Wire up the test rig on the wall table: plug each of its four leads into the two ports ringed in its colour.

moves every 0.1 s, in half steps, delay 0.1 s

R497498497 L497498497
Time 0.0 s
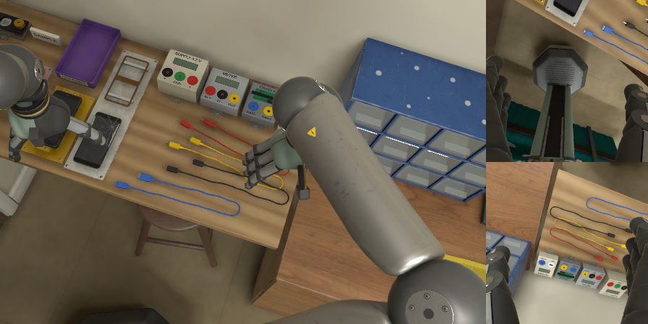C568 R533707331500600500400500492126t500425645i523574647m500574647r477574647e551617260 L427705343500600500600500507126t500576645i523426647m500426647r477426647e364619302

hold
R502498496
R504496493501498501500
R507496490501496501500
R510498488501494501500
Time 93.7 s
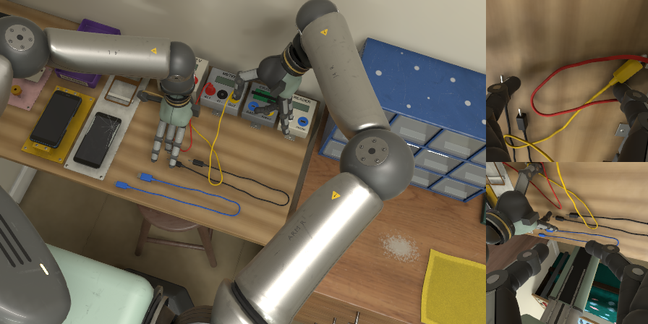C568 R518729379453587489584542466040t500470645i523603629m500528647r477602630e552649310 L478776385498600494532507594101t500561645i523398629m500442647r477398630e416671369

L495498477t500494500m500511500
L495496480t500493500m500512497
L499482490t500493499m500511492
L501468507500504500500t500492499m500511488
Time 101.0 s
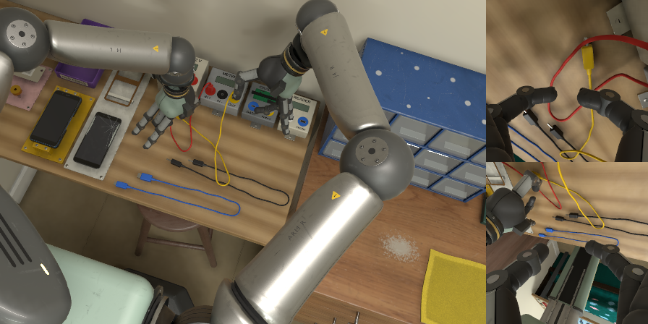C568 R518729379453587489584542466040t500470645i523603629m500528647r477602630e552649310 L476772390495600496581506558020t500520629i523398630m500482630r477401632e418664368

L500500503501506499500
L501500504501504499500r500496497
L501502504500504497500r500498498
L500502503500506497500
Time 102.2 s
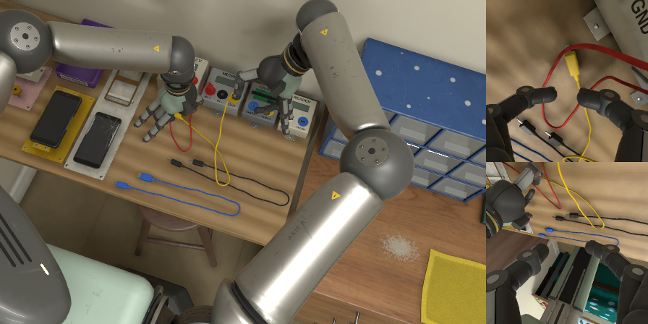C568 R518729379453587489584542466040t500470645i523603629m500528647r477602630e552649310 L478774393498600498588503548019t500519629i523398630m500482630r477400631e419665367

L498500504501504499500
L498502504501504499500
L498502504501506499500
L500500503500506497500
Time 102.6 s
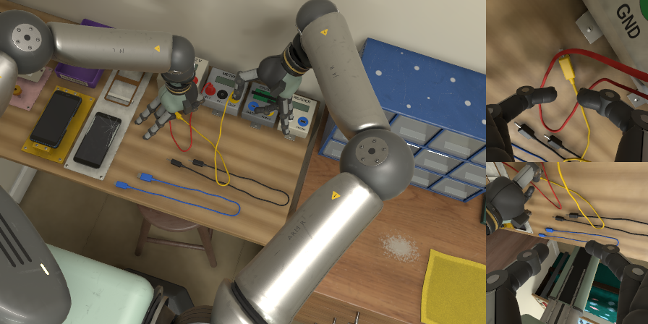C568 R518729379453587489584542466040t500470645i523603629m500528647r477602630e552649310 L478774395498600499589502545019t500519629i523398630m500482630r477400631e419665367

L500500503500504497500
L500500503501504499500
hold
hold
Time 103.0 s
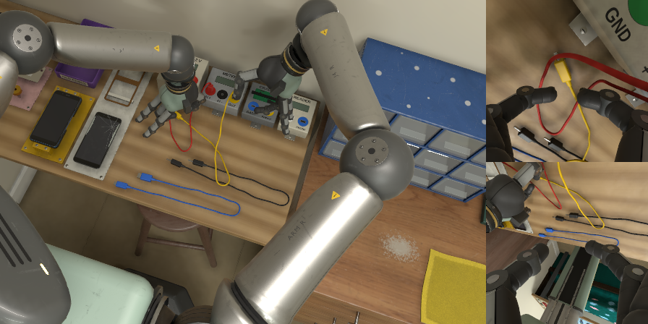C568 R518729379453587489584542466040t500470645i523603629m500528647r477602630e552649310 L479775396500600500591501542019t500519629i523398630m500482630r477400631e419665367

hold
L494504505
L491510514
L491518511e503528503
L493524504500502500500e503534503
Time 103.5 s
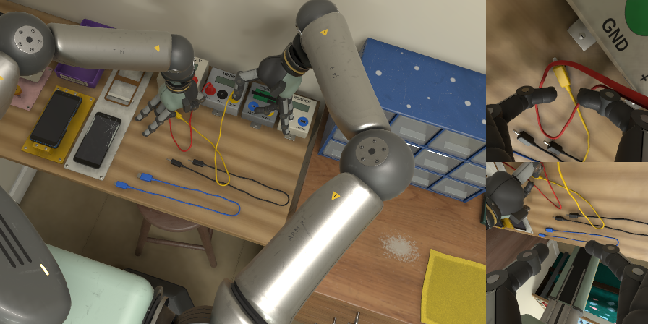C568 R518729379453587489584542466040t500470645i523603629m500528647r477602630e552649310 L478776397500600500591500542019t500519629i523398630m500482630r477400631e419666367

L492522497e500528503
L490514495e497520503
L490514495e500518503
L493514496m500497504
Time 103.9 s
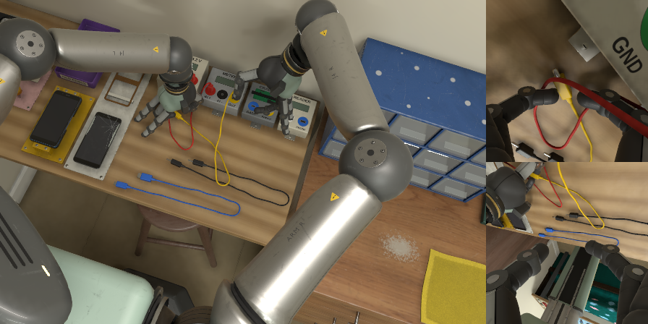C568 R518729379453587489584542466040t500470645i523603629m500528647r477602630e551649310 L477780398500600500591500541017t500519629i523398630m500485627r477400631e418671368

Lm500495506
Lm500494507
Lm500493509
Lm500492510
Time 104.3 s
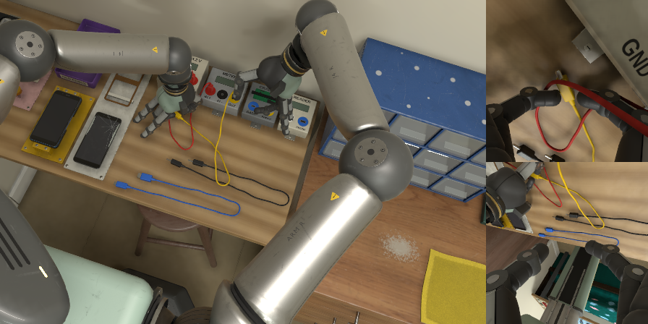C568 R518729379453587489584542466040t500470645i523603629m500528647r477602630e551649311 L477780398499600500591501541015t500519629i523398630m500487625r477400631e418672368

Lt500502500m500488510
L497502497m500486510
L494496497m500485510
L492496497m500485509
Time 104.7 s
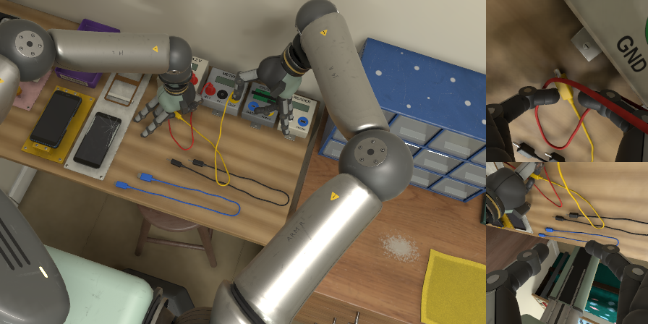C568 R518729379453587489584542466040t500470645i523603629m500528647r477602630e551649311 L477779398499600500591501541019t500521629i523398630m500483629r477400631e418671368

L489500500m500489506
L493500498m500496501
L497504497t500495498i500501500m500496500r500499499
L499508499t500490496i500503503m500510496r500502501
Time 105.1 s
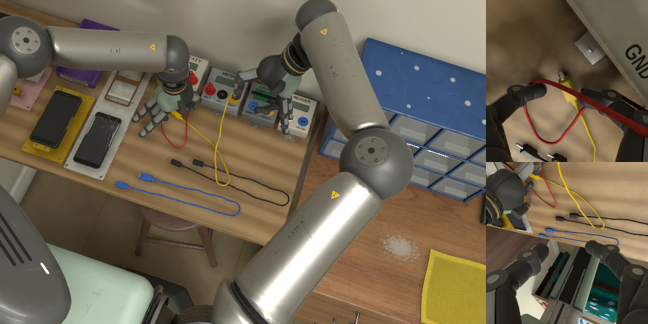C568 R518729380453587489584542466040t500470645i523603629m500528647r477602630e552649310 L476780398499600500591501541032t500521628i523398630m500471637r477400631e417671368

L499510499t500486494i500506505m500519491r500505504
Li500506505r500506505
L497504497t500487497i500507505m500512489r500505504
Lt500492501i500507505m500501496r500509506
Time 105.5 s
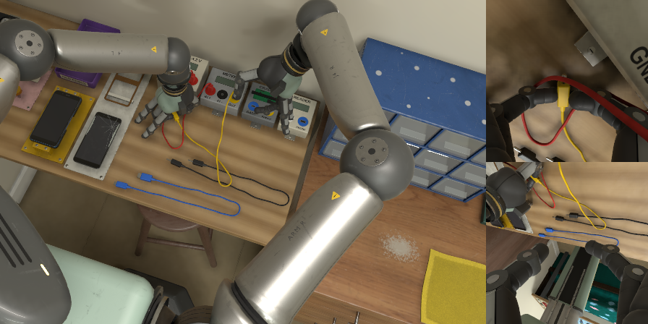C568 R518729379453587489584542466040t500470645i523603629m500528647r477602630e552649310 L476781398499600500591501541009t500510624i523404635m500484630r477405636e418672368

Lt500496502i500507505m500496499r500509506
Lt500501503i500507505m500493501r500506504
Lt500501503i500502501r500501500
Lt500500502i500497497m500498501r500498498
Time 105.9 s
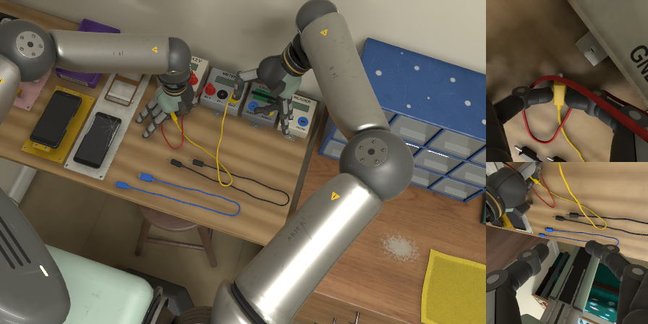C568 R518729379453587489584542466040t500470645i523603629m500528647r477602630e551649310 L476781398498600499591502541012t500507627i523407637m500478629r477407637e418672368

L499502499t500495498m500507498r500499499
L496500498t500491494i500503502m500515493r500504502
Lt500489492i500507504m500518491r500507504
Lt500490493r500507504
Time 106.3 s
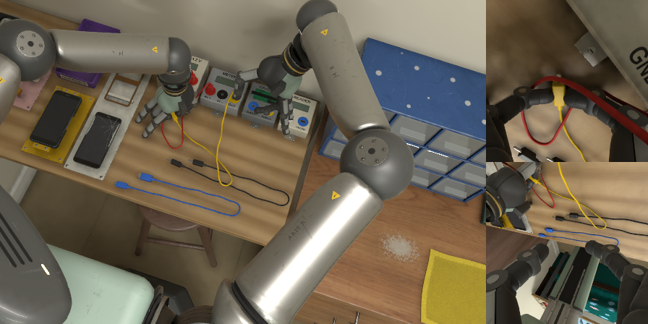C568 R518729379452587489584542466040t500470645i523603629m500528647r477602630e552649310 L476781398499600500591501541007t500506627i523406636m500481628r477406636e418672368

L497500497i500507504m500515493r500507504
L499500499i500507504
L500496497t500490494r500506504
L503492494t500489493m500516492
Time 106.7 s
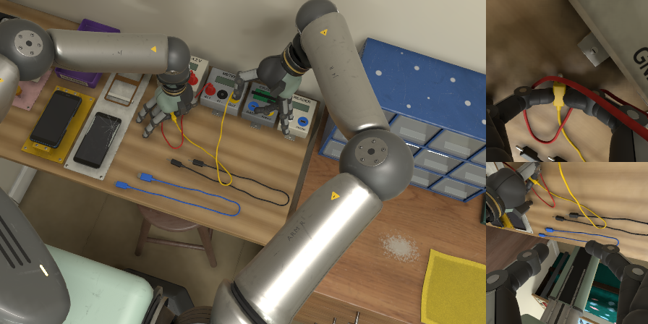C568 R518729379453587489584542466040t500470645i523603629m500528647r477602630e552649310 L475781398498600500591502541007t500505627i523410638m500481628r477410638e418672368

L505488490i500505503r500506503
L505482487i500505503r500507504
L506478483
L506476480i500504503r500504502
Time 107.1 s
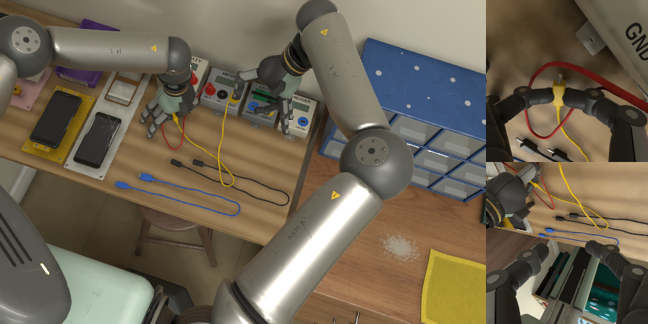C568 R518729379453587489584542466040t500470645i523603629m500528647r477602630e552649310 L477778396499600500591501541007t500505628i523416641m500480629r477417642e417670368

L506472483i500504503r500505503
L503470486i500505503
L500480492
L499492496
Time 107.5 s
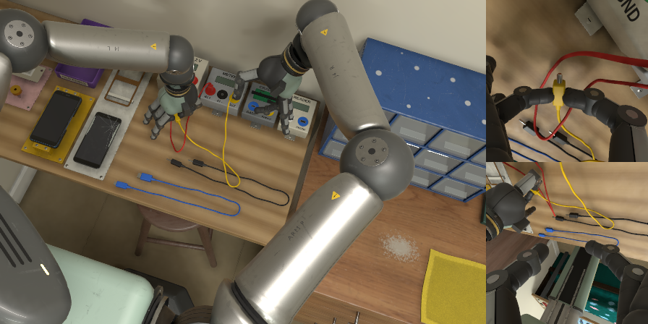C568 R518729379453587489584542466040t500470645i523603629m500528647r477602630e552649310 L479772393499600500591500541007t500505628i523420644m500480629r477421645e416666368

hold
hold
hold
hold
L496482493
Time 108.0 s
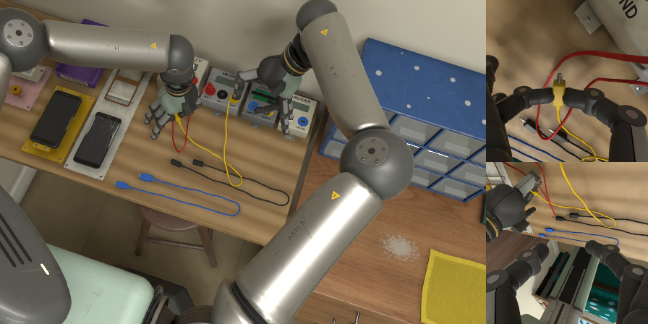C568 R518729379453587489584542466040t500470645i523603629m500528647r477602630e552649310 L479772393499600500591501541007t500505628i523421645m500480629r477422645e416666368

L495464489500498497500
L495448489493494490500
L493444487482488481500
L495450491473480471500
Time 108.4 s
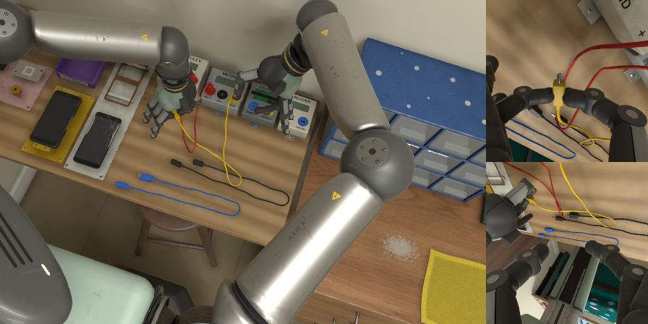C568 R518729379452587489584542466040t500470645i523603629m500528647r477602630e552649310 L478764390505600496590497544007t500505628i523421645m500480629r477422645e412662370

L495460494466474463500
L496466496463472461500
R494498500 L499468496463472461500
R484498501 L500466494462472459500
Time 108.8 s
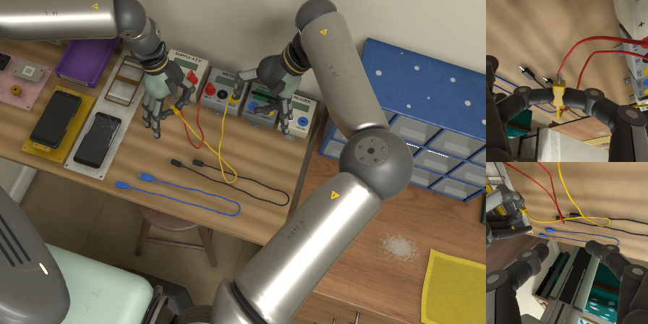C568 R517729380453587489584542466040t500470645i523603629m500528647r477602630e552649310 L479755389533591476577488562007t500505628i523421645m500480629r477422645e391665375

R470498506 L499466493463472458500
R450498514 L499466493465472459500
R431498520 L499468493465472459500
R414500525 L499468493462472459500
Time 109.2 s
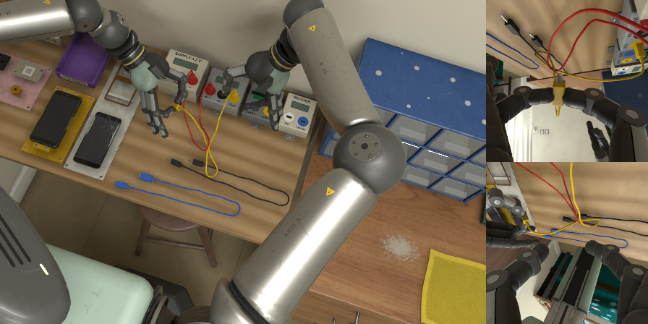C568 R510729382453587489584542466040t500470645i523603629m500528647r477602630e549649313 L480747388564568464558487580007t500505628i523421645m500480629r477422645e370678375

R406500528 L500468492463474461500
R411498528 L502470493467476462500
R427498522 L502476493473478468500
R449498515 L502482493481484477500
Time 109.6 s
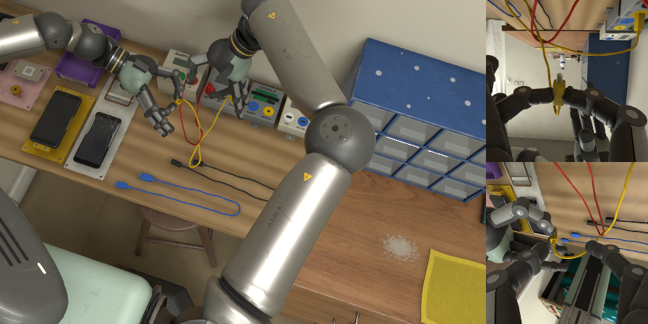C568 R491729389453588489584541466040t500470645i523603629m500528647r477602630e541651320 L480741387586537465539496592007t500505628i523421645m500480629r477422645e355693369

R467498509 L502488493488490484500
R484498504 L503492494
L503496497497498497500
hold
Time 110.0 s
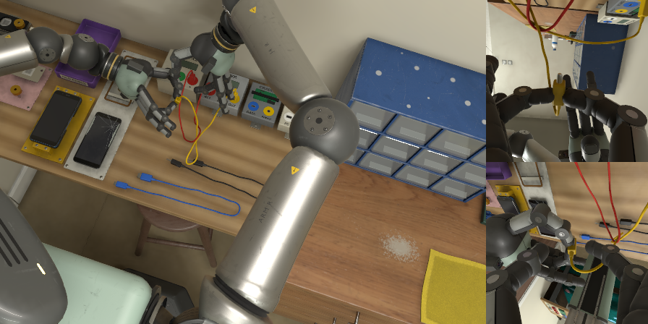C568 R484729391453588489584541466040t500470645i523603629m500528647r477602630e536652323 L480738387591526468533500594007t500505628i523421645m500480629r477422645e350701365

hold
hold
hold
R502498493 L502500496
R503498494
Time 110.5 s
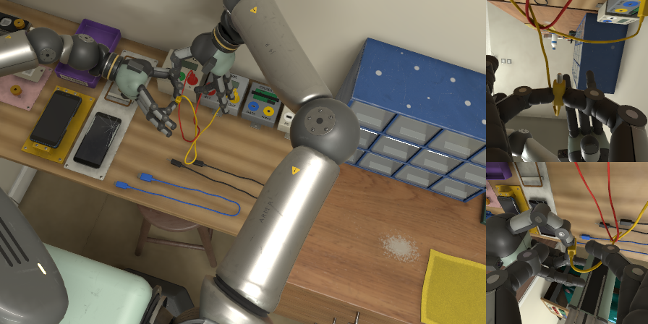C568 R484729391453587490584541466040t500470645i523603629m500528647r477602630e536652323 L480738387591526468533500595007t500505628i523421645m500480629r477422645e350701365

hold
R502500496 L502498496
hold
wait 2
R495508489501500501500t500504500m500497500r500501499
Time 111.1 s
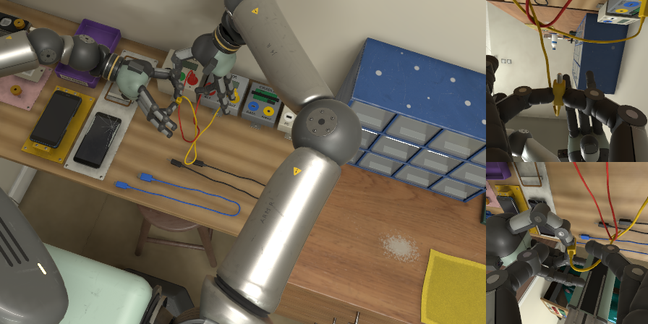C568 R485729391453587490584542466040t500470645i523603629m500528647r477602630e536652323 L480738386591526468533500595007t500505628i523421645m500480629r477422645e350701365

R489516477501500504500t500505500m500495500
R488522473t500505500m500495500
R485522475500500503500t500505500m500495500
R484520480t500505500m500495500
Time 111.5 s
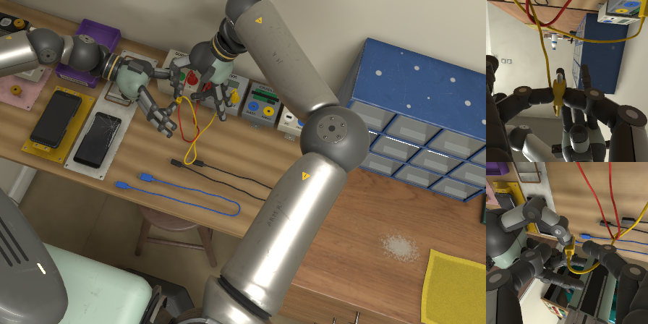C568 R483733388451587490583543466032t500474645i523603629m500524647r477601631e541655321 L481738386591526468533500595007t500505628i523421645m500480629r477422645e350701365

R488514484501500501500t500505500m500495500
R492506488t500505500m500495500
R496502493t500505500m500495500
R499500496t500505500m500495500
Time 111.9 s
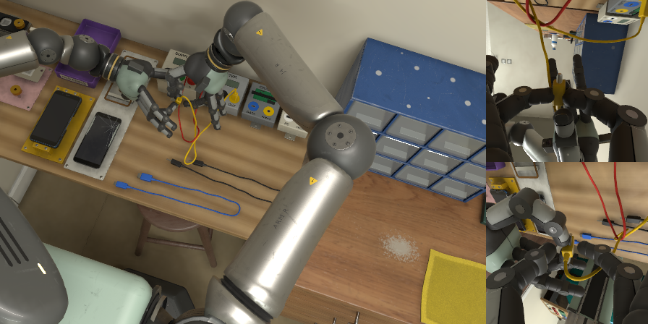C568 R480736385450586490583544466021t500480645i523603629m500519647r477601631e543657320 L480738386591526468533500595007t500505628i523421645m500480629r477422645e350701365

R499500496t500505500m500495500
R499500496t500505500m500495500
Rt500505500m500499500
Rt500505500m500501500
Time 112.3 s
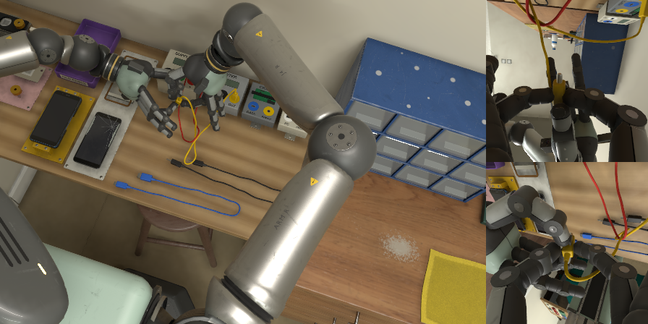C568 R480736384450586490583544466012t500485645i523603629m500514647r477601631e543658320 L480738386591526468533500595007t500505628i523421645m500480629r477422645e350701365

Rt500503500
Rt500511495i500498501m500481492r500500499
Rt500521488i500496504m500465480r500497502
Rt500528482i500494505m500456469r500495504
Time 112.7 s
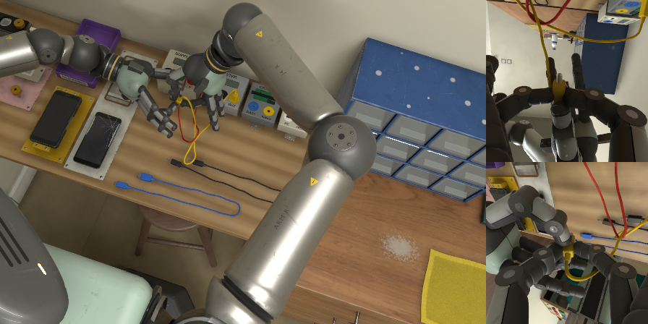C568 R480736384450586490583544466007t500488645i523601630m500513646r477599632e543658320 L481738386591526468533500595007t500505628i523421645m500480629r477422645e350701365

Ri500494505m500458470r500495504 Lt500492495m500513494
Ri500494505r500496503 Lt500497498m500505498
Rt500526484i500494505r500497502 Lt500500499m500500501
Ri500493505 Lt500501499m500499500
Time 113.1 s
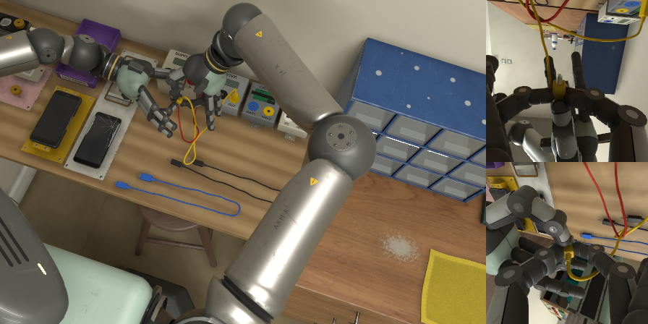C568 R480736384450586490583544466005t500489644i523595636m500512646r477591639e543658320 L481738386591526468533500594007t500505628i523421645m500480629r477422645e350701365

Lt500501499
Lt500501499m500499499
Ri500497502m500457470r500501499 Lt500503499m500497500
Lt500509500i500492496m500493501r500492496
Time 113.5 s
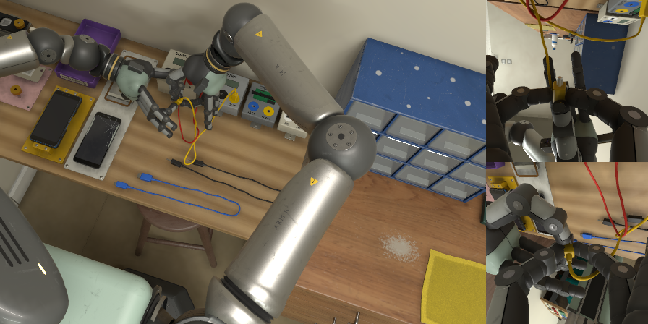C568 R480736384450586490583544466005t500490643i523589640m500512646r477587641e543658320 L481738386591526468533500595011t500507628i523421645m500478629r477422645e350701365

Lt500515500i500486492r500486492
Lt500514501i500485491m500497501r500484491
Lt500509501i500487491m500500501r500485490
L499498496t500504501i500489492m500501501r500489491
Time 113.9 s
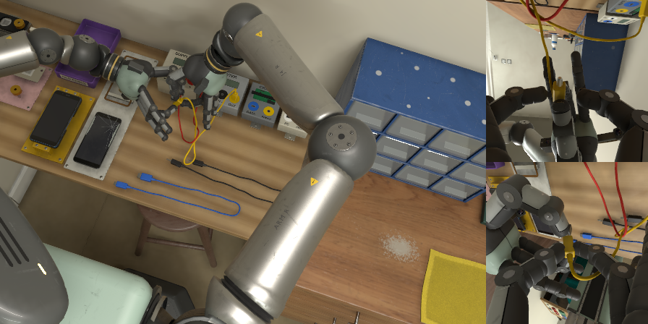C568 R480736384450586490583544466005t500490643i523587641m500513646r477584643e543658320 L481738386591526468533500595030t500520628i523408637m500473630r477407637e350701365

L497498491i500492493m500502501r500495495
L498498489m500503500r500496496
L496498487m500503500r500498498
L497498491m500503500
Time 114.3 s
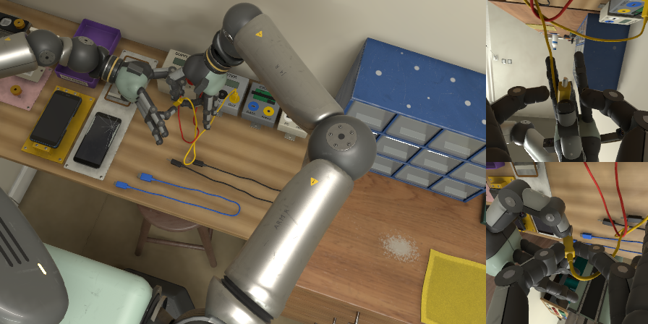C568 R480736384450586490583544466005t500490643i523587641m500513646r477584643e543658320 L480738385591526468533500595030t500523629i523401632m500475631r477403634e349701365

Rt500524486m500456469 Li500498498m500503500
Li500495496m500503500r500496497
Lr500495496
Lr500493494
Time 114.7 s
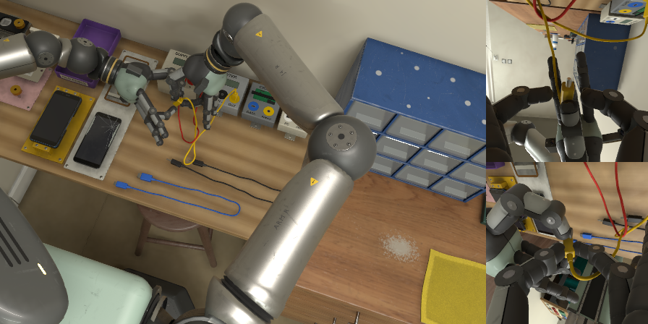C568 R480736384450586490583544466005t500490643i523587641m500513646r477584643e543658320 L480738384591526468533500595027t500523629i523401633m500478631r477404635e349701365

Lt500499499m500502499
L497498497t500497498i500501500m500506497r500499499
L486498502t500500499i500499499m500501500r500498498
L474500505t500500501i500497497m500499501r500497497
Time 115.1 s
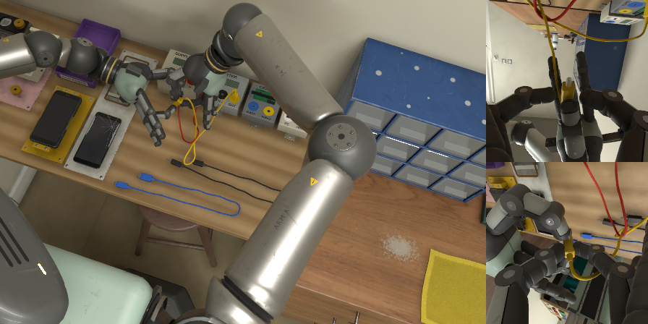C568 R480736384450586490583544466005t500490643i523587641m500513646r477584643e543658320 L479738384591526468533500595022t500522628i523400632m500482629r477400632e349701365

L472502502503500506500t500500501i500496496e487478501
R500500497 L479506495505500514500i500496496e496474507
R511500498497508497500 L499512482509500527500e509470513
R525502501493516496500 L520520465511500539500e530466524
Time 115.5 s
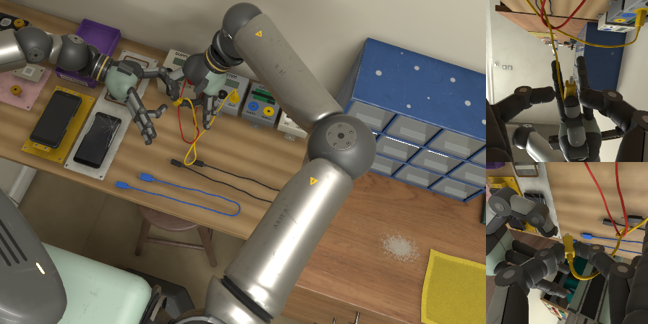C568 R480737384450586490583544466005t500490643i523587641m500513646r477584643e543657320 L474740385589533469532500595024t500522629i523400632m500480630r477400632e345697364

R544504506490528495500 L534524454517500547500
R558508509488538493500 L538528450518500552500
R569508509485546490500 L540528449518500554500
R576508511482552487500 L539530448518500557500
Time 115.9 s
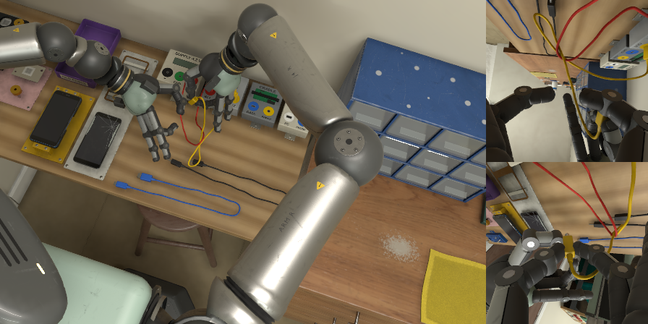C568 R490738386453588495574536443005t500490643i523587641m500513646r477584643e546659318 L481747375572565475532500595024t500522629i523400632m500480630r477400632e355690370

R580510513481554488500 L534536454519500556500
R579510514481554488500t500524487m500456468 L530542461519500556500
R579512514482554489500 L522550471519500556500
R579510514486556491500 L515556481519500553500e658466484
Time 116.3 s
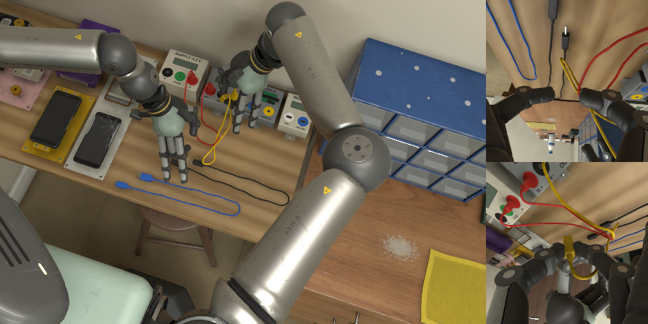C568 R508740390460592499547520414005t500490643i523587641m500513646r477584643e549660316 L487756367539591486532501595024t500522629i523400632m500480630r477400632e382680376

R580510513486556491500e506502495 L510554485517500547500e645472468
R579508514488556493500e500498500 L510546488513500540500e629470462
R576508514488558493500 L505532490510500529500e600476461
R573514514488558493500e493514510 L500520494508500520500r500496496e568486470
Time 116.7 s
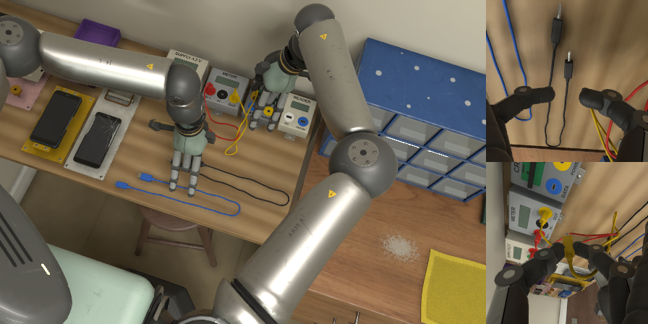C568 R526743394466594506507509401005t500490643i523587641m500512646r477584643e551660315 L490768364506600497532501595024t500522629i523400632m500480630r477400632e413673370

R555528515488558493500 L499512496e534494484
R535546511489556494500 Lr500497497e511500495
R517548512493548496500
R505550506496538496500 L496498498500500500500
